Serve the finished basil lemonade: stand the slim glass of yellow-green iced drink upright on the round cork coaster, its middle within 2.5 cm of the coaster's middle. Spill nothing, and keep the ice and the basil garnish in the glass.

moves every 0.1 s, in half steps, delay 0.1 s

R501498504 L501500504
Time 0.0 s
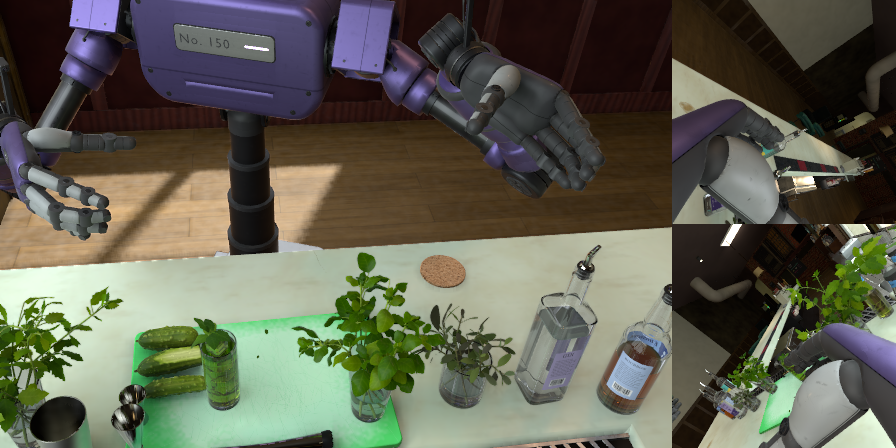C540 R400683505599513499498503400168t526482716i537682718m507683719r478684713l451681680e298766616 L585638473484505401403479515168t526518716i537318718m507317719r478316713l451319680e630721580

hold
Ri501500500m501500500r500482502l500496502
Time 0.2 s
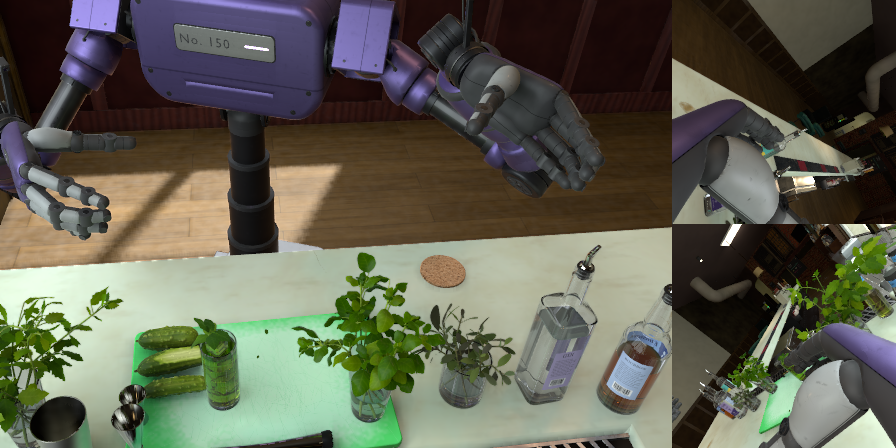C540 R400683505599512499498503400168t526482716i537682718m507683719r478684713l451681680e298766616 L585638473484505401403479515168t526518716i537318718m507317719r478316713l451319680e630721580

Ri503500500m502500500r501428488l503461511
Ri504500500m503500500r503399448l510407492
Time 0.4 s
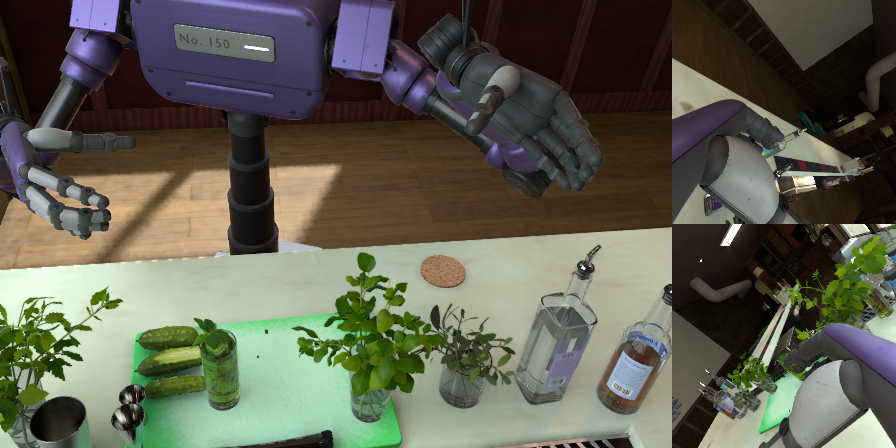C540 R400683505599512499498503400168t526482716i538682718m508683719r478669714l451676683e298766616 L585638473484505401403479515168t526518716i537318718m507317719r478316713l451319680e630721580

Rm503500500r504419408l513398442
Rr504465429l508440421
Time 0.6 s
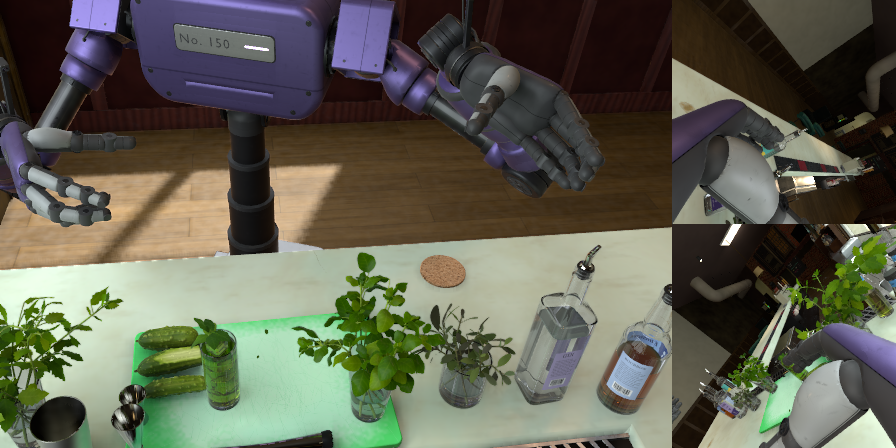C540 R400683505599512499499503400168t526481716i540682718m510683719r480586675l458602682e298766616 L585638473484505401403479515168t526518716i537318718m507317719r478316713l451319680e630721580

Rl502487442
Rl500501480
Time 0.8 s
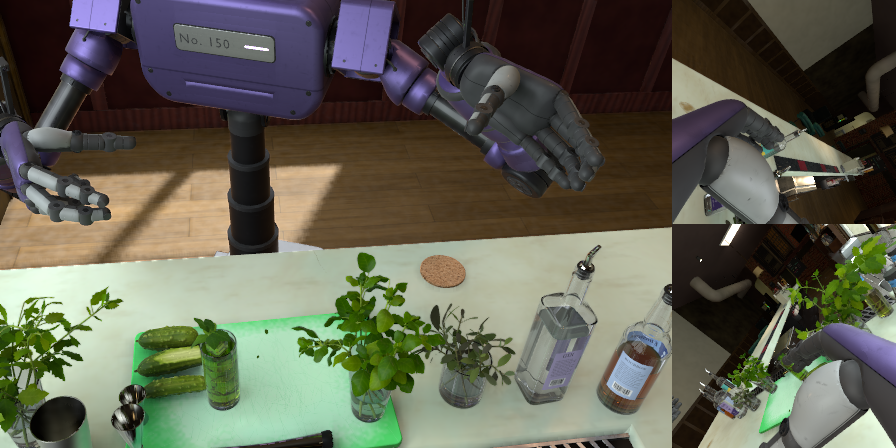C540 R399683505599513499498503400168t526481716i541682718m511683719r482569624l463566619e297766616 L585638473484505401403479515168t526518716i537318718m507317719r478316713l451319680e630721580

R501498502r500500496l501500496
Rr500500496l501500497 Lt512493502i500494498m500498500
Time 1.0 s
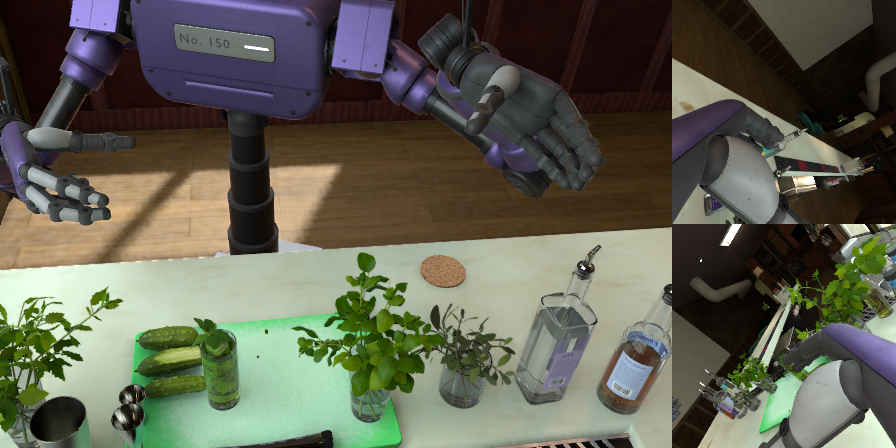C540 R400683505599513499498503400168t526481716i541682718m511683719r483569623l463567609e297766616 L585638473484505401403479515168t526518716i537318718m507317719r478316713l451319680e630721580

Rr500500496l500502496 Lt564454501i503474488m500484498r499493498l500499499
Rr500500497l500501497 Lt599402476i506451471m500460492r498479493l495492495
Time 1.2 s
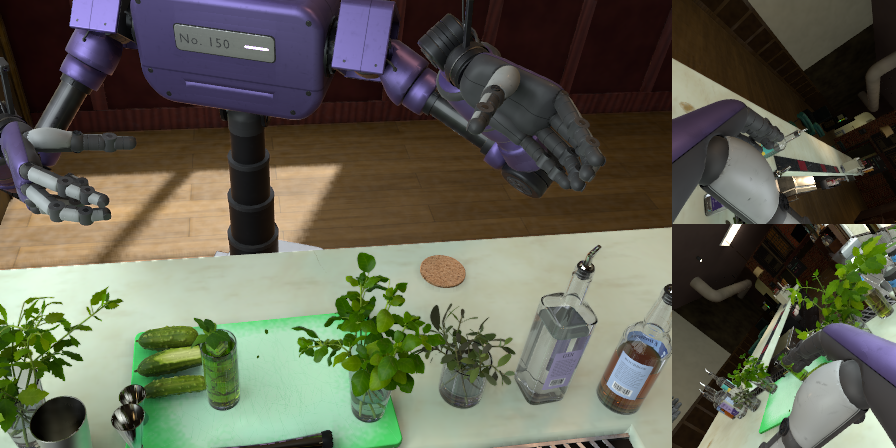C540 R400683505599513499499503400168t526481716i541682718m511683719r483569619l463567607e298766616 L585638473484505401403479515168t537513718i537314717m507315719r478316713l451319680e630721580

Rr500501498 Lt582362440i509443458m501441479r494449475l489482487
Rr500501498 Lt511357420i507461468m501440465r493451471l482469474
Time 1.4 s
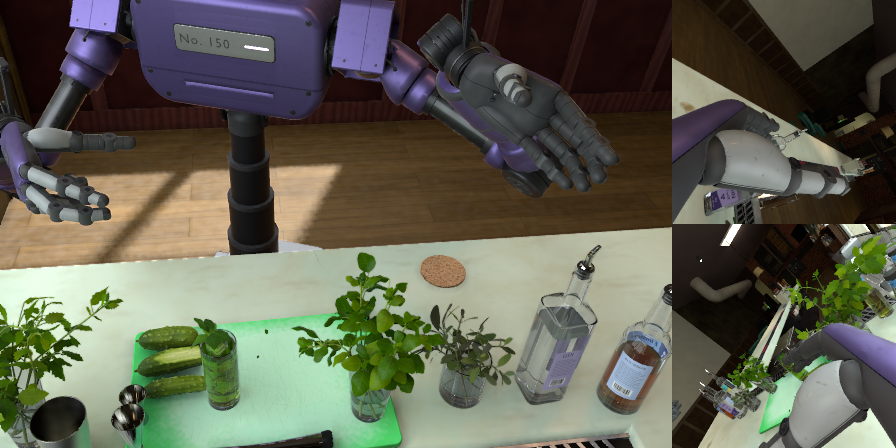C540 R400683505599512499498503400168t526481716i541682718m511683719r483569618l463568605e298766616 L585638473484505401403479514135t618444705i541282700m507284714r476299707l448317679e630721580

Rr500501498 Lt467401439m501469478r494462471l484472474
Lt466455473i501491490m500483485r497484486l491487487
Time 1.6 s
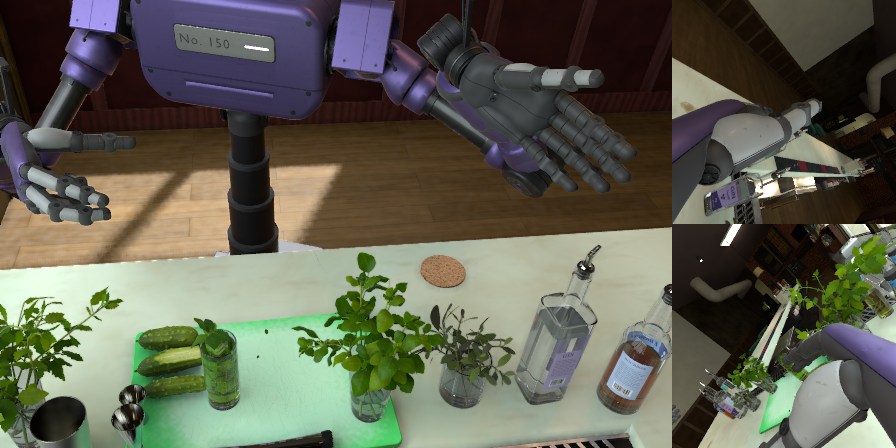C540 R400683505599512499498503400168t526481716i541682718m511683719r483570617l463568605e298766616 L585638473484505401403479514067t627345645i546259682m508243690r471261685l437298665e630721580

L501498502t485490495i498497496m500496496l497496495
Lt498515512i488536527m498534522r501520516l499501500
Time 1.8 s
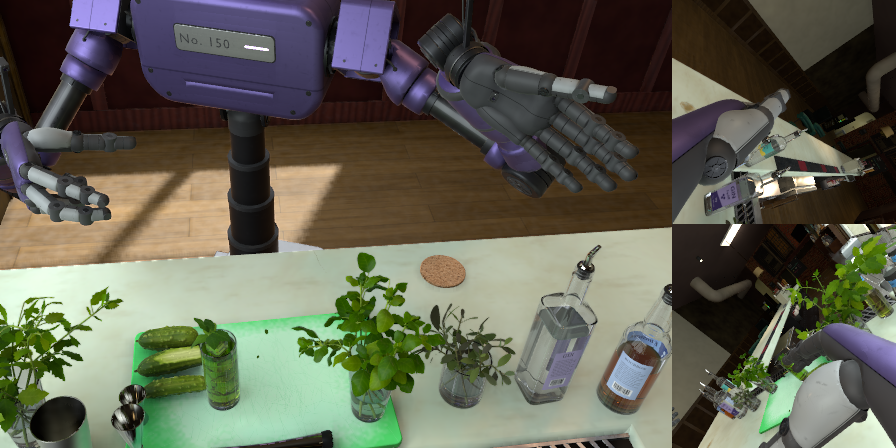C540 R400683505599512499498503400168t526481716i541682718m511683719r483570616l463568605e298766616 L585638473484505401403479515049t603321631i546257679m508236683r469250675l432290655e630721580

Lt490539522i484596545m499629531r505593537l503536522
Lt472562519i488635530m502673470r510658495l518608519
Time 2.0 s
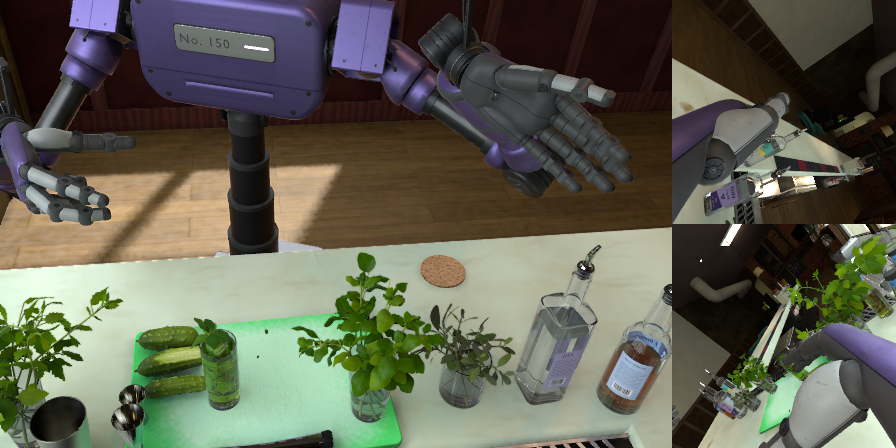C540 R400683505599512499499503400168t526481716i541682718m511683719r483570616l463568605e298766616 L585638472483505402403479515030t599331642i537286703m506264703r470267689l431292657e630721580

Lt450573500i497606505m505629418r511642424l528633463
Lt454559490i502552493m504548425r508572414l520590428
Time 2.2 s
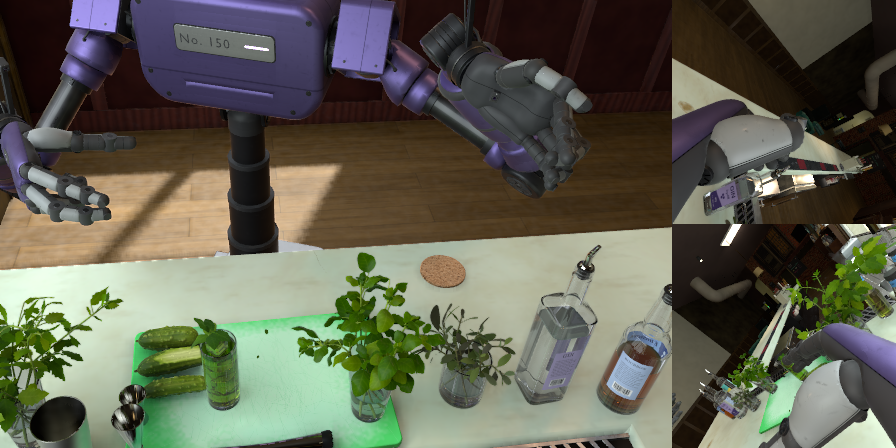C540 R400683505599512499499503400168t526481716i541682718m511683719r483570616l463568605e298766616 L585638473482505402404479516000t579373654i528384725m508404683r478394692l445377681e630721581

Lt469535488i501515496l514526443
Lt484514494i501507498m500500494r501502488l505501480
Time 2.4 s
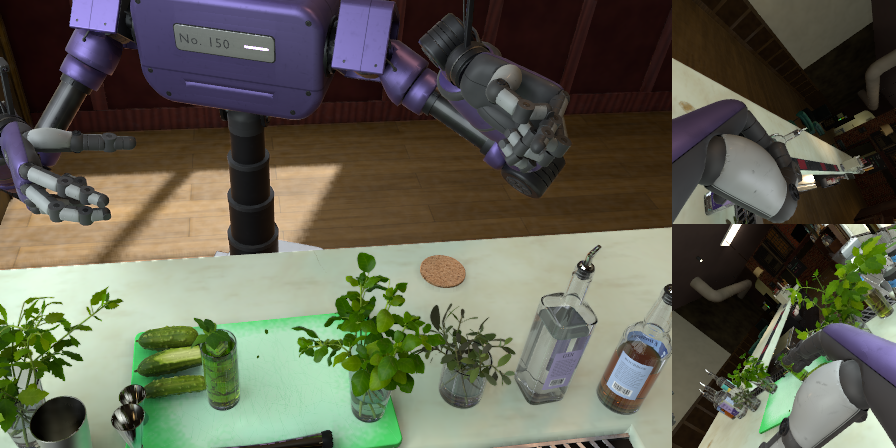C540 R399683505599512499499503400168t526481716i541682718m511683719r483570616l463568605e298766616 L585638473483505402403479515000t548416649i529411720m511423634r483431626l459433618e630721580

Rt500501500i500498501m500499500 Lt494504496i500503499m500500498r500499492l502499492
Rt500509502i500488501m500491500 L501498504t498502498i500502499l500499494
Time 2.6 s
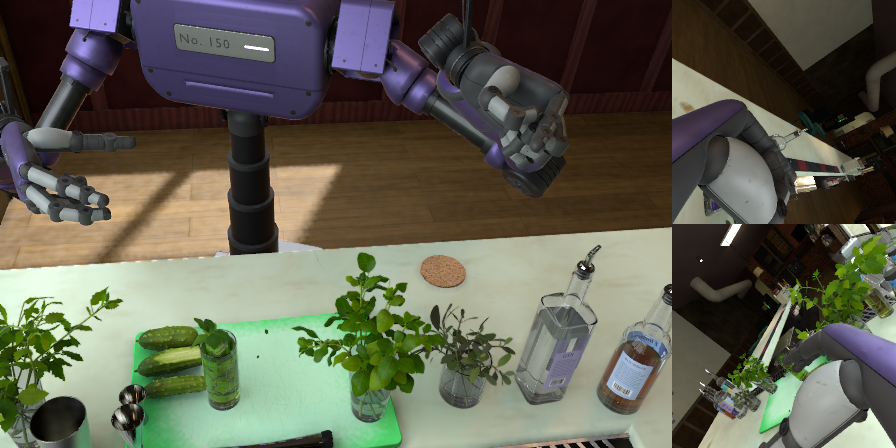C540 R400683505599512499498503400168t526481716i541682718m511683719r483570616l463568605e298766616 L585638472484505401403479515000t538422643i530415718m511424631r483431621l461433609e630721580

R502498501t500514502i500486501m500488500 L497498503
R505498497499502502500t500513501i501489500m500488500 L490500499499502496500
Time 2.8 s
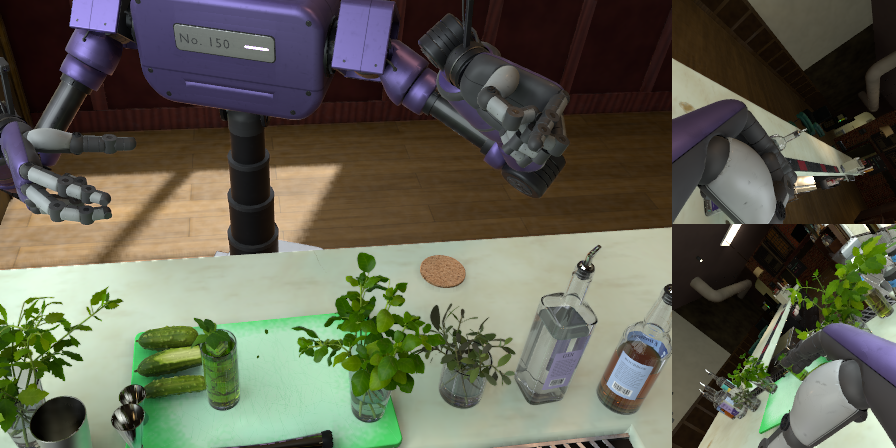C540 R400683505599512499498503400162t526486717i541672720m511677719r483570616l463568605e298766616 L585638473484505401403479515000t537423641i530418717m511424630r483430616l461432605e630721580

R507500491499504502500i501490499m500488500 L481502495499506489500
R512502485501508502500i500489500m500488500 L466506489500510485500
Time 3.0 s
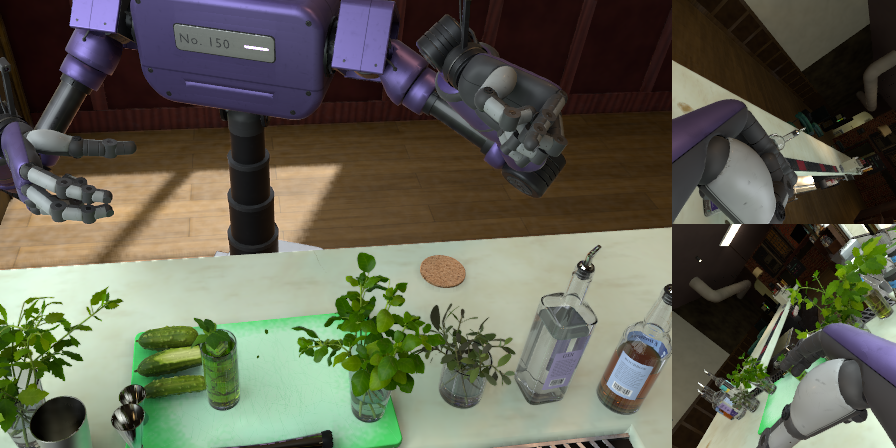C540 R400683504599513498498503400147t526495718i541666720m511669719r483570616l463568605e298766615 L583639472483506402403481516000t537424641i531419717m511424630r483430616l461432604e630720580

R517504478501510502500i500489500m500488500 L450508484499514481500e500498500
R522504473501512504500t500504498i500488500m500488500 L439510479498516477500e505496504
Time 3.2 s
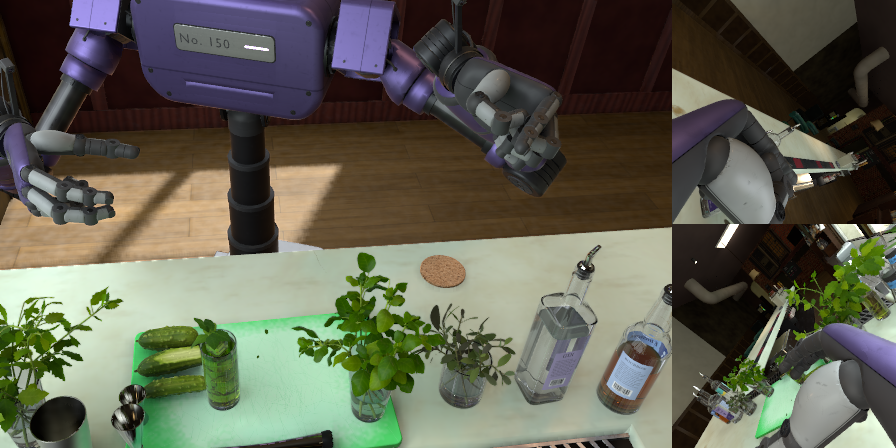C540 R402684501599514495495503400135t527498719i541658719m511661719r483570616l463568605e298766614 L578639470479507402403488520000t537424641i531419717m511424630r483430616l461432604e631720581

R524504467502514507500t500510500i500489500m500488500 L432512475497518472500e503496503
R526504466502514507500t500512500i500495500m500495500 L428512474498520470500e502496501
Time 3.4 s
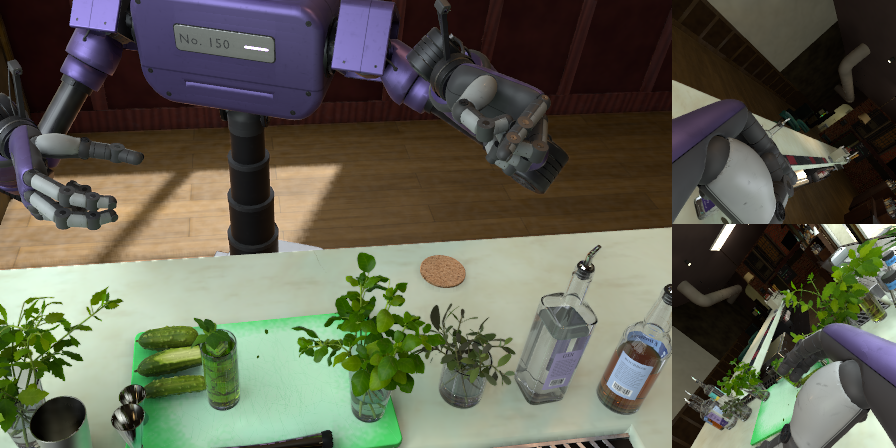C540 R404685497598516491490504401125t526501718i542650719m511653719r483570616l463568605e300766613 L571641467475509404403497525000t537424641i531419717m511424630r483430616l461432604e632719582

R526506466502514507500t500512500i500497500m500495500 L426512474498522470500e499498498
R526506466502516507500t500511500 L426514474498522470500e497500495
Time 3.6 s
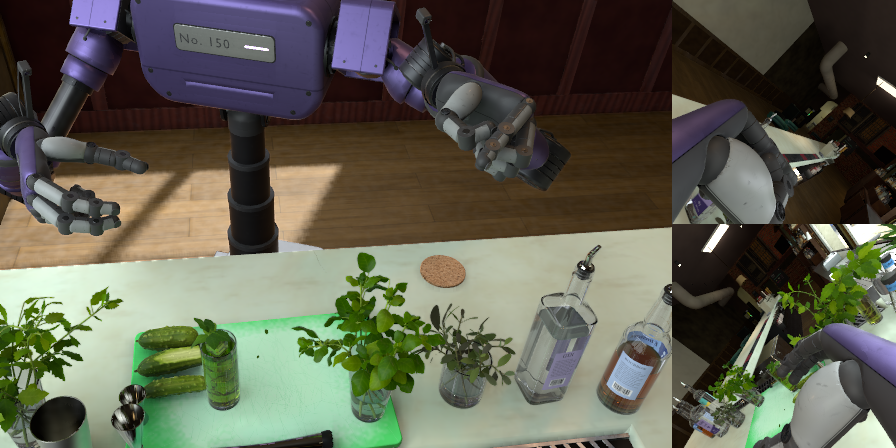C540 R407686493597519486485505401113t526509718i541646720m511649719r483570616l463568605e302764610 L562643464470512405405509531000t537424641i531419717m511424630r483430616l461432604e633717582

R526506466500516506500t500502500i500497500l500500499 L426514474498522470500e494500490
R528508466500514506500t500510500i500493500m500493499r500501496l501501496 L426514476497522472500e492504485
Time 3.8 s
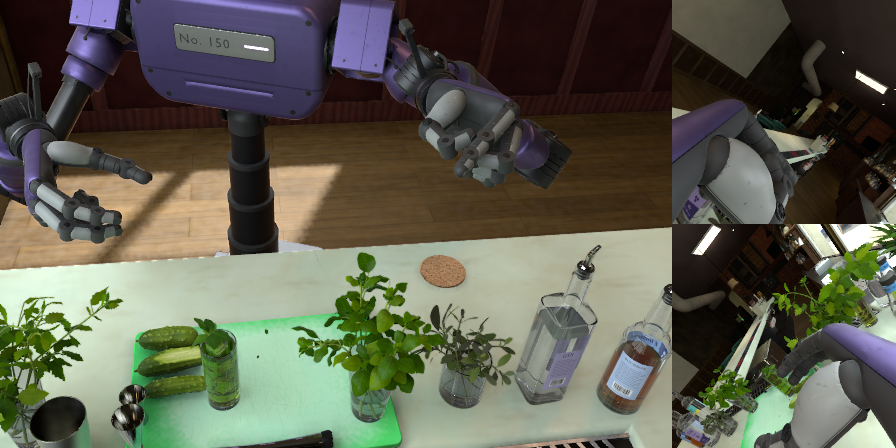C540 R409687488596521481480505402104t527515718i541645719m511646719r483570616l463568605e305764607 L553645460465516408409520537000t537424641i531419717m511424630r483430616l461432604e633716582

R528508466503514505500t500501500i500499500m500499500r500501500l501500500 L426516476497524472500e488506484
R528506466503516505500t500511500i500497500m500496500r500501498l501500498 L424516475498524470500e483508479
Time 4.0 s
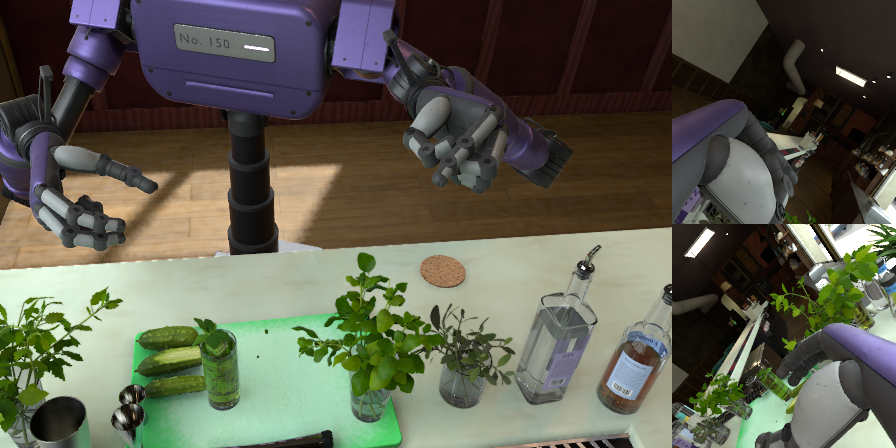C540 R412688484594523477475505403097t526519718i541641719m511642719r483570613l463569602e308763604 L545647457461520410415530544000t537424641i531419717m511424630r483430616l461432604e633714581

R528506466502516507500t500499500i500504500m500503501r500500502l500500502 L426516474498522470500e480510474
R530508467502514507500m500502500e526484472 L426516476495522472500e479512471
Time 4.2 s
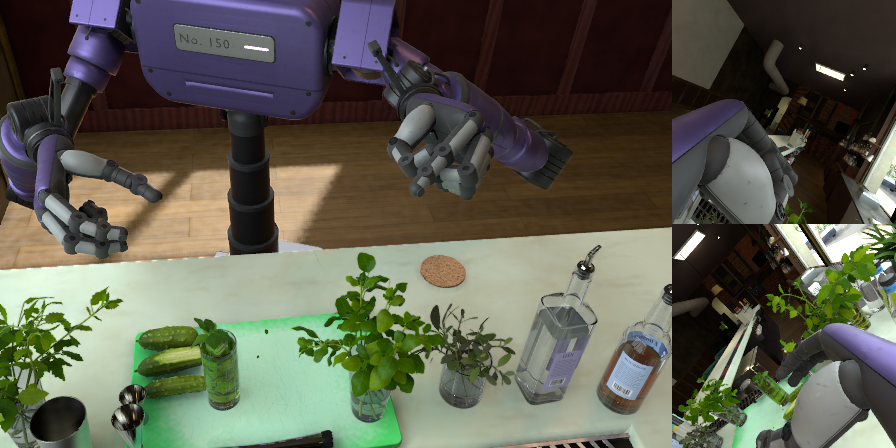C540 R415689480593525472469505405093t527523718i541641720m511642719r483571614l463568602e312763601 L536649454457525413423539550000t537424641i531419717m511424630r483430616l461432604e633714580

R528508466500514506500e506474471 L424518475497522472500
R528510466502514507500e491466471 L426520474497522472500
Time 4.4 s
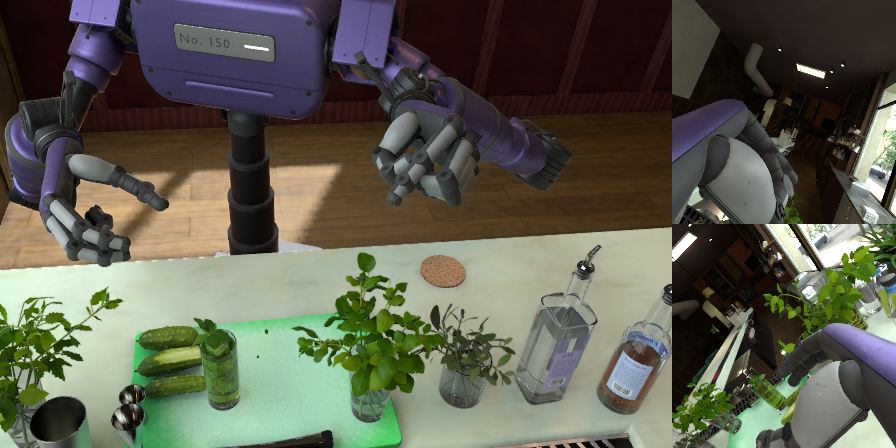C540 R418691475590528467465506407099t526520718i541644719m511645719r483570615l463569604e315761598 L528652451454530416431548554000t537424641i531419717m511424630r483430616l461432604e631713577

R526510466502514507500e490460468 L426518474497522472500
R528508466502514507500e492458467 L426518476497522472500
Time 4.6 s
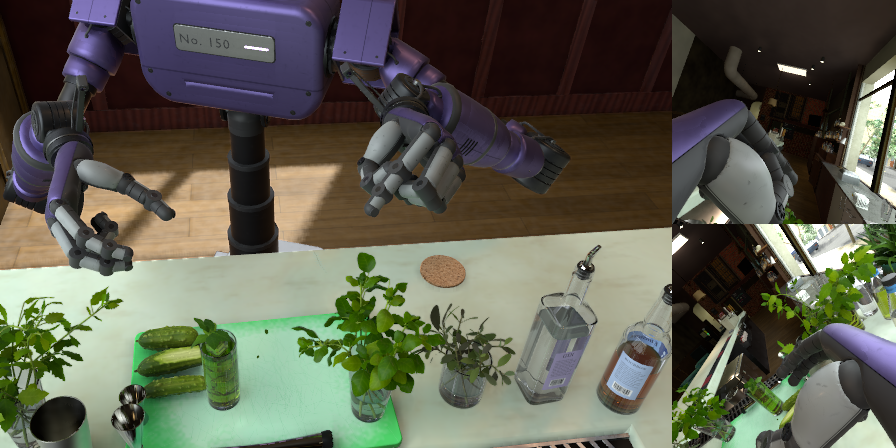C540 R420692471588530463460505409100t526519718i541645719m511645719r483570616l463569604e314757595 L519655447452535420442556559000t537424641i531419717m511424630r483430616l461432604e629713574

R528510466502514507500e497456466 L425520477497522474500
R528510466502514507500e499454466 L426522476495522474500
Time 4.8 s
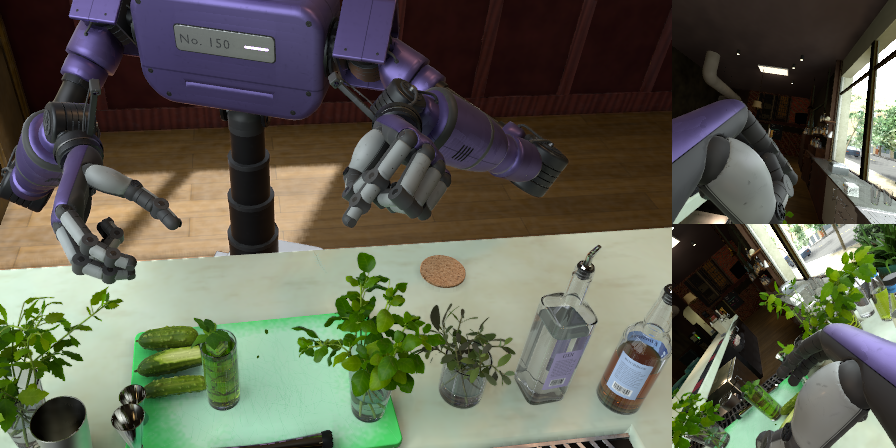C540 R423693466585532459455505411100t526519718i541645719m511645719r483570616l463569604e313753592 L511658444451541423453562563000t537424641i531419717m511424630r483430616l461432604e627713571

R529512469502514507500e501452465 L426522474495522474500
R529512469502514507500e506452464 L426524476497522474500
